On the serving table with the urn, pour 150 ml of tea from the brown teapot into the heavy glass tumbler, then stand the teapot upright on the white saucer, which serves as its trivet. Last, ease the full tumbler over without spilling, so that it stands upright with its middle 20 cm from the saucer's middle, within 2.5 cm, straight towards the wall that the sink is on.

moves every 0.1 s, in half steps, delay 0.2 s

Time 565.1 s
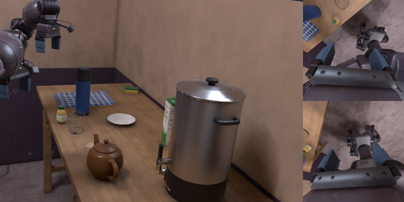C519 R391602523500600501465501406094e393570438 L397578605500600500467500406094e347570666

hold
R502502500 L502502500
R502504500e494496498 L502504500e500490504
Re484486496 Le498478508
Re476478495 L498500500e496470512
R498502500e474476495 Le496466512
Re474476495 L502504498e496464512
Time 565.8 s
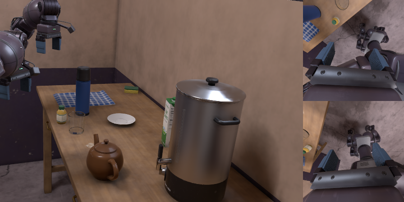C519 R391602524500600501465501406094e390567438 L397578605501600500467500406094e346566667

R502504498e474476497 L502502498e498466510
R498498500e476478499 L498498500e496470510
R498496502e482482502 L498498502e496476508
Re490490500 L500498500e498488504
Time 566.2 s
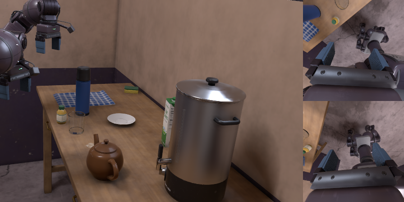C519 R392602523500600501465501406094e385563438 L397579605500600500467500406094e345560669

L502500498
hold
R498498500
hold
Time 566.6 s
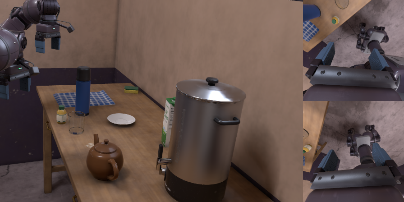C519 R392602523500600501465501406094e383560438 L397579605500600500467500406094e345557670

hold
L508504492500502500500
L514508484500504502460
R500498500 L527516471502508502460
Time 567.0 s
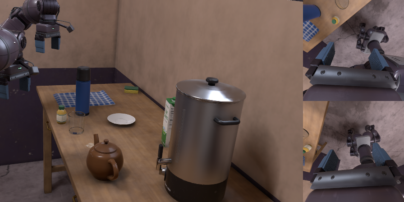C519 R391602523500600501465501406094e383560438 L397578605500600500467500406094e346557670

L539522455502510502460
L551530441502512504500
L560536433502516506460
L564538427502518504500
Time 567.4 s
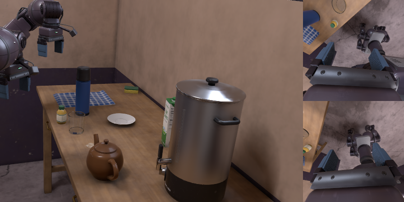C519 R391601523500600501465501406094e383560438 L404582597498600501461500408083e364557667

L564538427502516504500
L562538427504516504500
L562538427504516504500e613544439
L564538427502516504500
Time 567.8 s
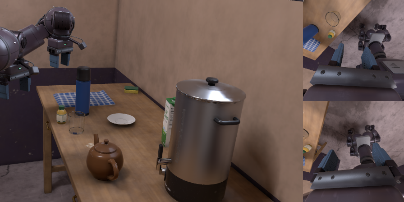C519 R391601523500600501465501406094e383560438 L418591581494600503450500413050e393566657

L564536429502518504500
L564538429504518504500
L564538429504516502500e566522424
L564538429504516502500e552502427
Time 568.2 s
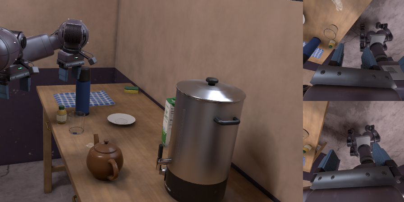C519 R391601523500600501465501406094e383560438 L432599566491599507439500421050e413576641

L564536429504516502500e546498427
L564540429504516504500e544500421
L566544432502516504500e540504421
L564546433502516502500e536514421
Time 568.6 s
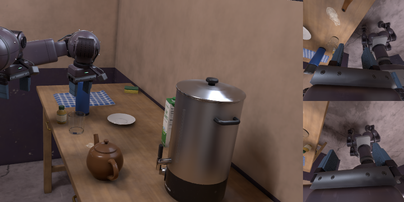C519 R391601523500600501465501406094e383560438 L445608550489599511430500428050e424576623

L562546435504516502500e532522419
L560548435504516502500
L562554435504514502500
L561560439504514500500
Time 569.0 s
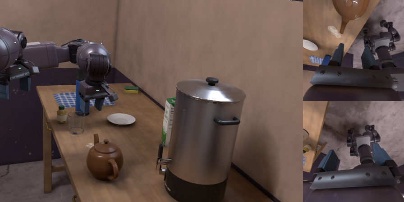C519 R391601523500600501465501406094e383560438 L459618535487598516422500437050e432581605

L559560441502514500500
L557558441502514502500
L555558441504514502500
L551554447504514500500
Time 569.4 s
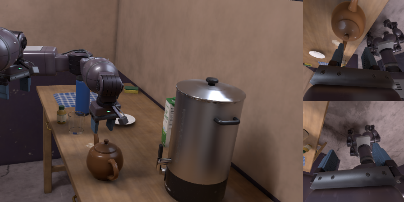C519 R391601523500600501465501406094e383560438 L471632521487597520416500446050e435588585

L543544459502510500500
L531528473500506498500
L518516484500504498500
L510506494
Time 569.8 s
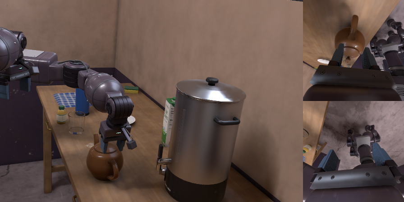C519 R391601523500600501465501406094e383560438 L481643510487596524412499453050e434594567

hold
hold
hold
hold
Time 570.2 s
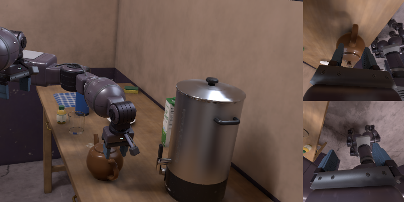C519 R391601523500600501465501406094e383560438 L482644509488596524411500454050e433594565

hold
L502508500e500496498
L502518500e498502496
L500534500
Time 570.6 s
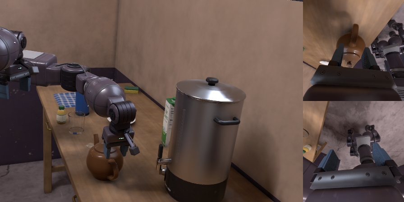C519 R391601523500600501465501406094e383560438 L482645509488596524411500454050e433594565

L500550500
L500562500
L498564500
L498554506
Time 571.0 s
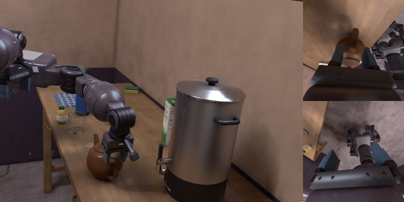C519 R391601523500600501465501406094e383560438 L482653509488596524411500454050e433599564

L498542508
L496530508
L496520506
L498508504
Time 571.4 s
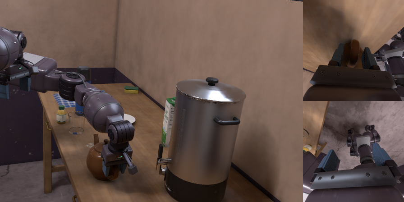C519 R391601524500600501465501406094e383560438 L482664510488596524411500454050e432605564

hold
hold
L500500500500502500460
L500500500500502500460
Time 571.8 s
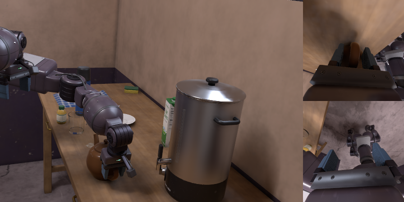C519 R391601523500600501465501406094e383560438 L481666511488596524411500454050e432605565

L500500500500500500460
L500500500500500500460
hold
hold
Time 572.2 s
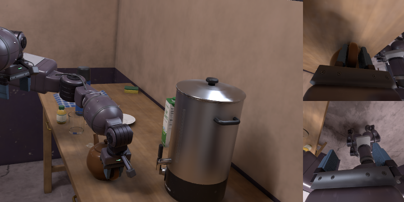C519 R391601523500600501465501406094e383560438 L481666511488596524411500455025e432605565

hold
hold
hold
hold
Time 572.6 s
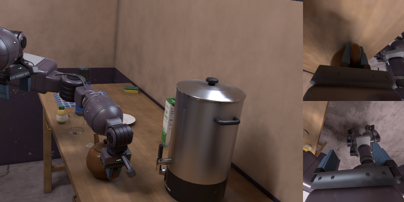C519 R391601523500600501465501406094e383560438 L481666511488596524411500455017e432605565

L500496502
L500490500
L502476500502498500500
L502464500
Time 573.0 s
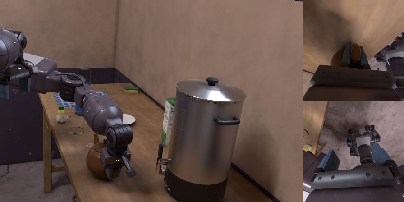C519 R391602523500600501465501406094e383560438 L481666511488596524411500455017e432605565

L498456502e500470490
L496454498510502504500e498472482
L498464500512500506500e496482482
L498482500e496492486
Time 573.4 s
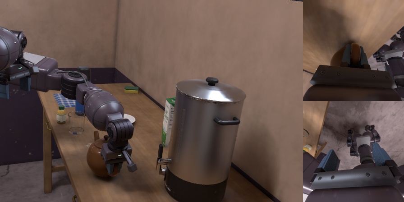C519 R391601524500600501465501406094e383560438 L482661511489597522411500454017e433602567

L500490500e496496492
Le496496494
hold
L498496502508500504500
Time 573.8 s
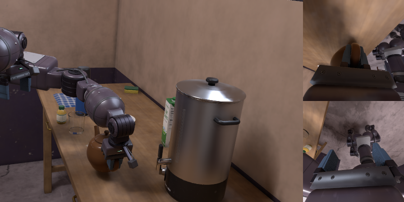C519 R391601523500600501465501406094e383560438 L482656510487596524411500454017e433600566

hold
hold
hold
hold
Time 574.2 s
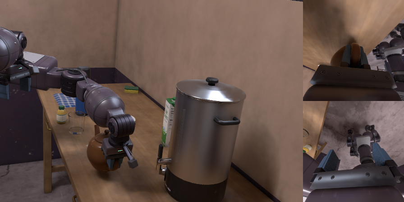C519 R391602523500600501465501406094e383560438 L482656510487596525411500454017e433600566

L496496502
hold
L496494502
hold
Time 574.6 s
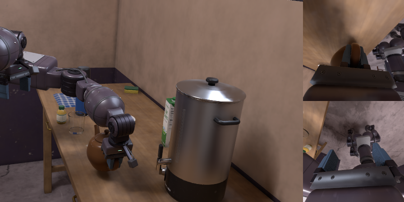C519 R391602523500600501465501406094e383560438 L481656510487596525411500454017e433600566

hold
hold
L498492508
L498490516506498502500
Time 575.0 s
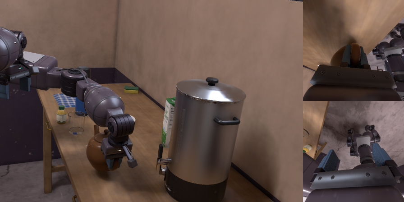C519 R391601523500600501465501406094e383560438 L481656511487596525411500454017e433600566

L497486530506494502500
L495484542504492502500
L495482558502488500500e502486570
L494478572502486500500e500482584
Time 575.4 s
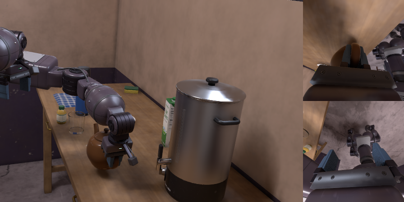C519 R391601523500600501465501406094e383560438 L481655515487596524412500452017e434599574

L496472586502484502500e496480594
L496470596500482502500e490480602
L494470602500480500500e481478606
L491468606500478500500e474476603
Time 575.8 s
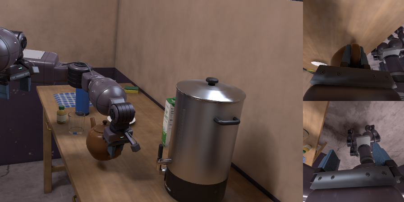C519 R391602523500600501465501406094e383561438 L481651531487597519419500442017e435596595

L491468606500478500500e468474601
L491470606502480500500e464474595
L492472604502480500500e462476589
L490470600500480500500e458474583
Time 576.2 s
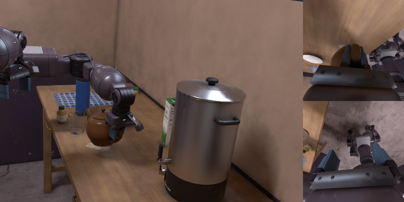C519 R391601524500600501465501406094e383560438 L479646554488599512429500429017e428591617

L490472590502482500500e458476571
L492474578502486502500e463480557
L493480560502488504500e469482543
L495484546504490504500e475484531
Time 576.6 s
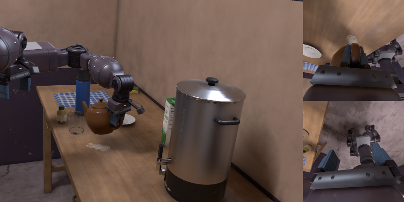C519 R391601524500600501465501406094e383560438 L478641575491599508440501420017e420586634

L495484530504494502500e481490522
L496486520504496504500e488496514
Le496494502
L500496502504500508500
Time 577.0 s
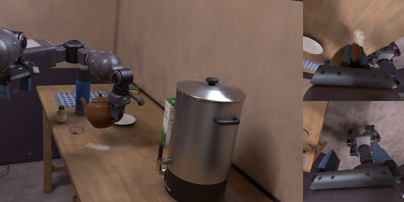C519 R391602524500600501465501406094e383560438 L477639583492599506445501417017e416584639

L500492498502500506500
L496492500
hold
hold
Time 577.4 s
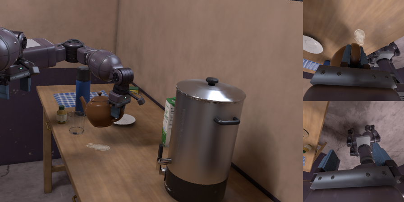C519 R391602523500600501465501406094e383560438 L477638584492599506446500416017e416584639

L500492500502500502500
L498490500498500498500
L496488502494500494500
L496488502492500490500
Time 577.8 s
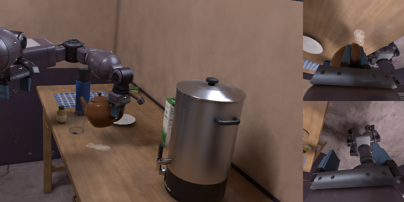C519 R391602523500600501465501406094e383560438 L477638584493600504446500416017e415583640

L496484502492500486500
L494478502490500486500
L492470504490500486500
L490466506490500486500
